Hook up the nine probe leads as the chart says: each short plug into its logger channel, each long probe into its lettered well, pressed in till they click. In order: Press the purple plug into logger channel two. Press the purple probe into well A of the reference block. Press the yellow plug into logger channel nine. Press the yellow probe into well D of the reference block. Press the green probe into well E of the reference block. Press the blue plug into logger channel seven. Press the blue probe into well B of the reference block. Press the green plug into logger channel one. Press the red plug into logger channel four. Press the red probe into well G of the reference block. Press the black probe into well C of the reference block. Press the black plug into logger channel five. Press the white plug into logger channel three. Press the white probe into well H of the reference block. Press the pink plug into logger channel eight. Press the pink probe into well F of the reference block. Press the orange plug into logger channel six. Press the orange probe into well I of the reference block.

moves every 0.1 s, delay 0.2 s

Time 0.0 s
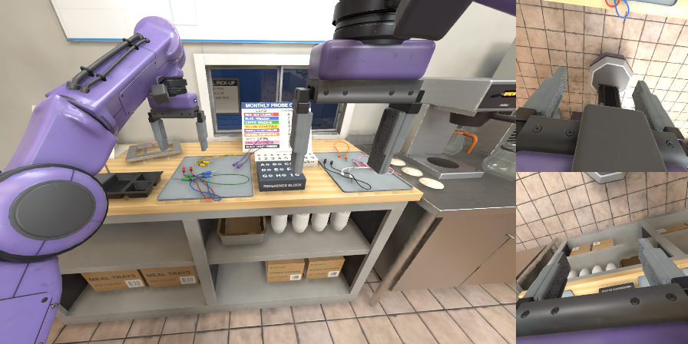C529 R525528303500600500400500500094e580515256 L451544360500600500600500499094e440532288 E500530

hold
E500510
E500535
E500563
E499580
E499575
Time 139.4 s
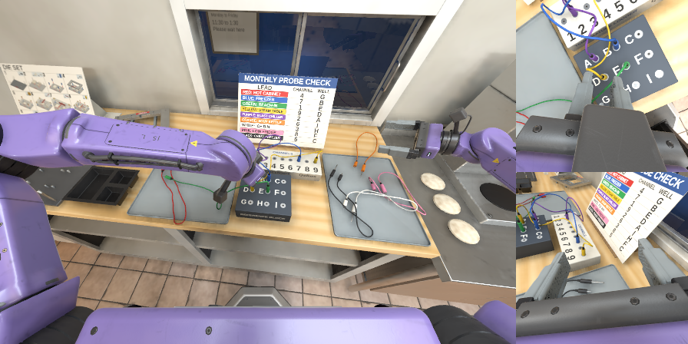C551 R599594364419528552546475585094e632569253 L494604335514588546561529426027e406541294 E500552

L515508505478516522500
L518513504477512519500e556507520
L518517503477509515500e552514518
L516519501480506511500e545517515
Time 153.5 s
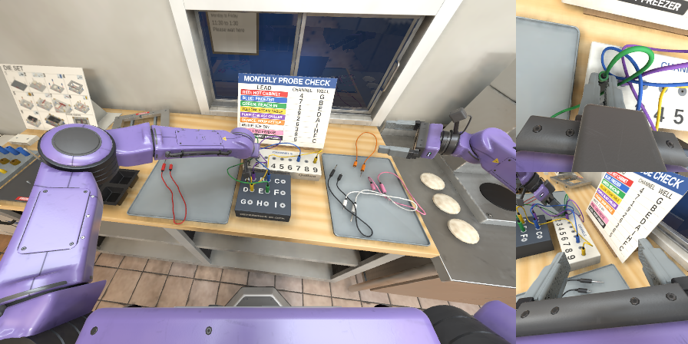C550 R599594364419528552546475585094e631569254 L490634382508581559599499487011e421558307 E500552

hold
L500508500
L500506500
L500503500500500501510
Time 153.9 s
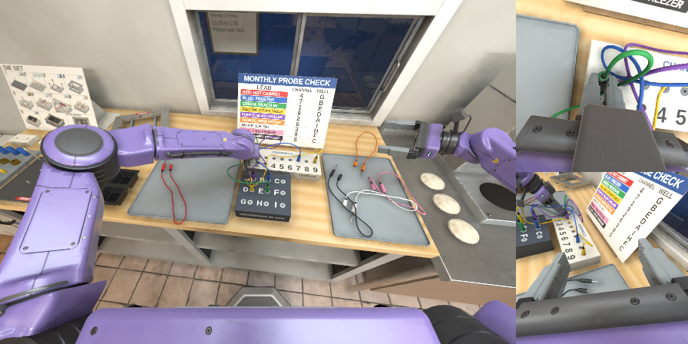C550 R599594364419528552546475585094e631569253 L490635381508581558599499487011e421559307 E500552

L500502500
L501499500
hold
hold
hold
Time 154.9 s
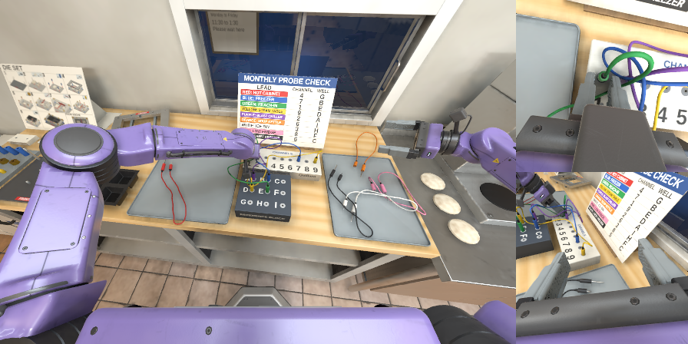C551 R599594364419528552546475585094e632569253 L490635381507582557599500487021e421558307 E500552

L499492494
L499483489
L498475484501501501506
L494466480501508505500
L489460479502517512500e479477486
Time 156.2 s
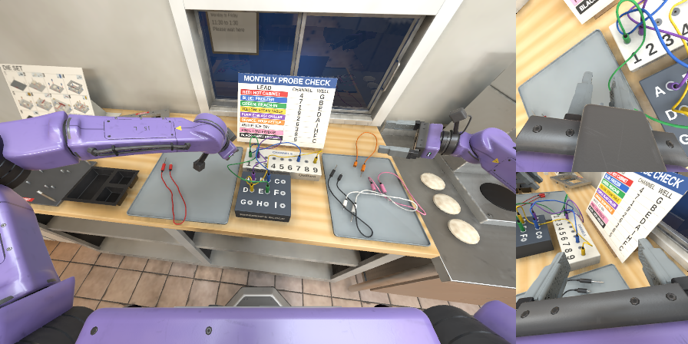C551 R599594364419528552546475585094e631569253 L466608364505578563547553430027e393545288 E500552

L439506488506535536500e460520461
L438511489506534537500e463523459
L439516490505532538500e467528460
L440519492505531538500
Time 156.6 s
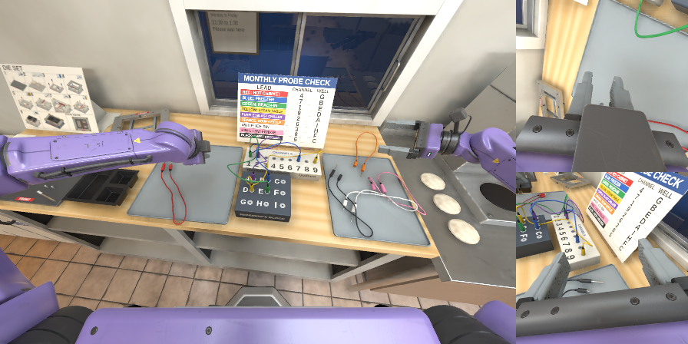C551 R599594364419528552546475585094e631569253 L448609359501575567496567426027e378552273 E500552

L441524494504530539500
L444527496504529539500
L447529498504527540500
L452530500503526540500
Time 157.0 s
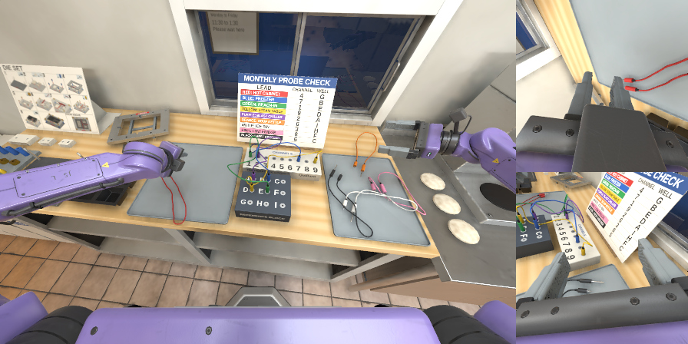C551 R599594364419528552546475585094e631569253 L426616357494569572439555442027e369563259 E500552

L461529503503523538500
L470526504502520533500
L481519505501514525500
L490513504501509516500
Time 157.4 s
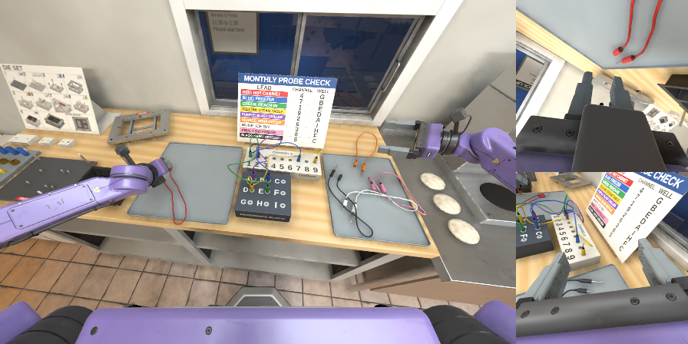C551 R599594364419528552546475585094e632569253 L410627357486562578407518469027e366571252 E500552

L496506503501504508500
hold
hold
L500500500500500500500
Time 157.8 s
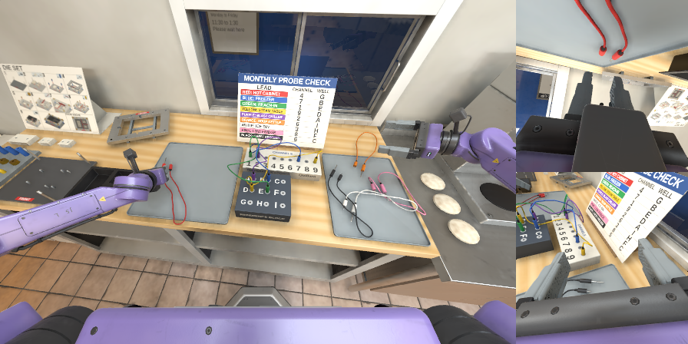C551 R599594364419528552546475585094e631569253 L406631358483558580402500480027e366571253 E500552

hold
L500500502
L499503510
L497508519
L496515529500501500500
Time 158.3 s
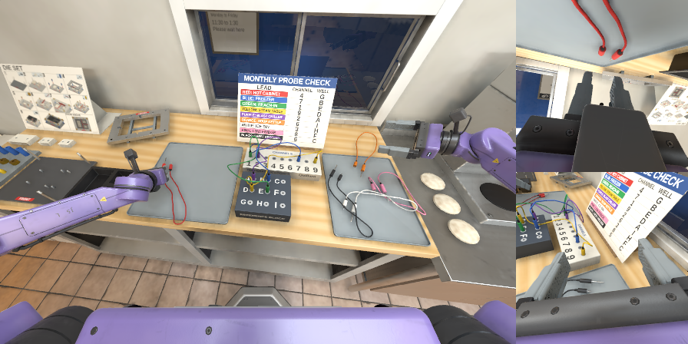C551 R599594364419528552546475585094e631569253 L406631359483558580402500480027e366570254 E500552

L495521534e514490537
L496524531e513496533
L497524523e511501526
L498521513e508503518
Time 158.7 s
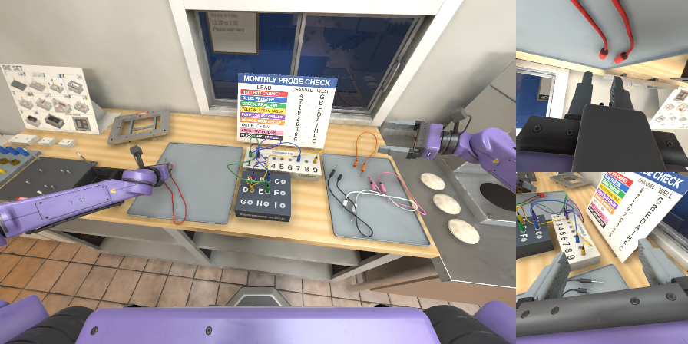C551 R599594364419528552546475585094e631569253 L404637369484558580402500480027e371566266 E500552

L499517506e506504513
L499512503e504501508
L499508501e502501504
hold
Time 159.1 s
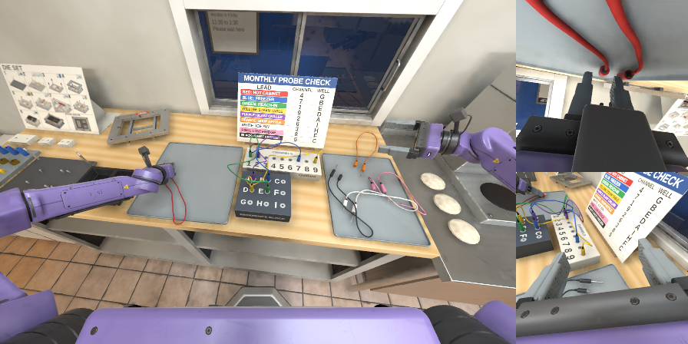C551 R599594364419528552546475585094e631569253 L404644374484558580402500480027e373567272 E500552

hold
hold
L500500500500500500473
hold
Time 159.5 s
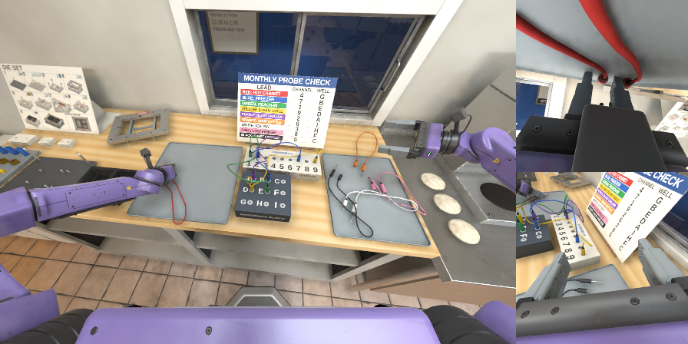C551 R599594364419528552546475585094e631569253 L404645374484558580402500480027e374567272 E500552

hold
hold
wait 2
L500496500
L501490500
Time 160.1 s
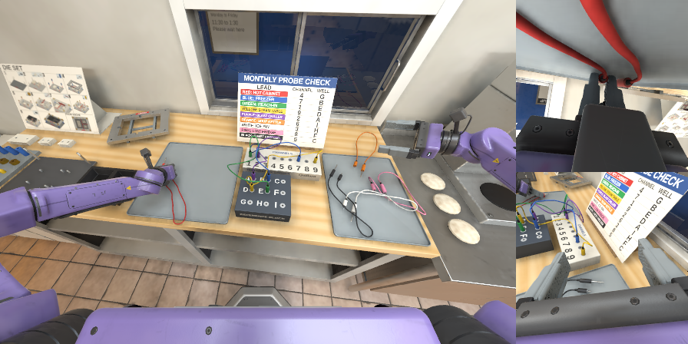C551 R599594364419528552546475585094e631569253 L404645374484558580402500480011e374567272 E500552

L504478499499496500500
L508469498497491500500
L513465496494483500500
L518467495492476500500
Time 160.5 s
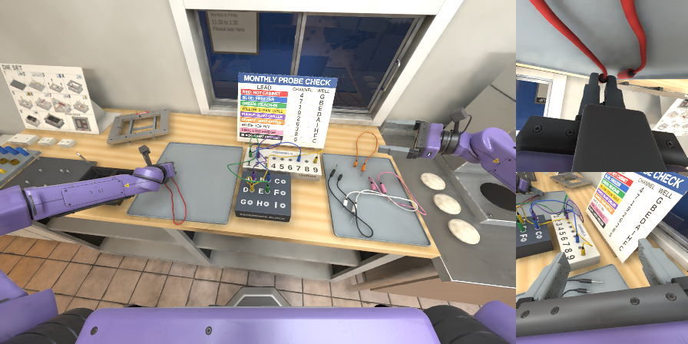C551 R599594364419528552546475585094e632569253 L405639374481559579403500476011e374564271 E500552

L524469494491470500500e533473538
L529469493492467500500
L535469492495466499500
L539469491498465499500
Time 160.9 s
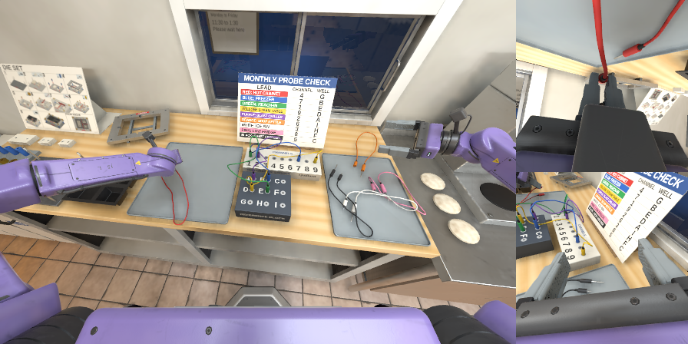C551 R599594364419528552546475585094e631569253 L412627372458566563416497446011e383555282 E500552

L544470490501464498500
L549470490503463498500e571475533
L556471491507462497500e577478527
L562473491511462496500e582482521
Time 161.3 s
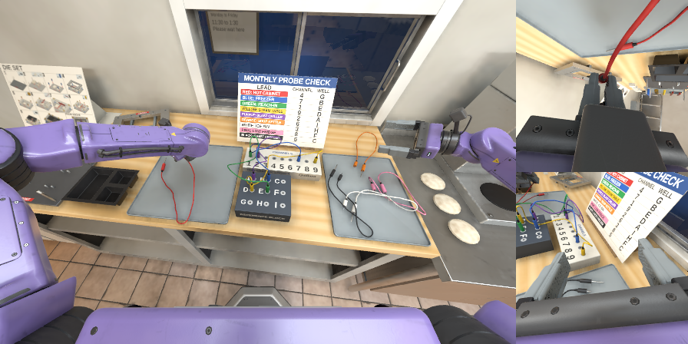C551 R599594364419528552546475585094e632569253 L427617369437567540446499416011e405545296 E500552

L567477492516462494500e584487514
L571482493519463492500e581493506
L573488495523465489500e574499501
L573494496526467486500e565504497
